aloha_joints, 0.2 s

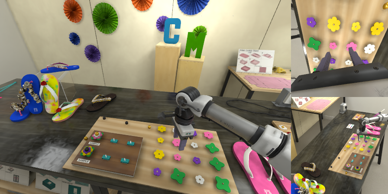R joints 57 98 -80 118 -78 95 -55, 659 23 94, -1 1 -100, 89 46 0, 57. Torso joints 641. Base. Camera 254 30 555, 80 29 -53, 34 -94 0
[0.993, 1.707, -1.392, 2.057, -1.358, 1.661, -0.965, 0.52, 0.641, 0.000, 0.000, 0.000]

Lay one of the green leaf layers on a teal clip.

[1.068, 1.689, -1.401, 1.954, -1.395, 1.686, -1.216, 0.52, 0.641, 0.000, 0.000, 0.000]
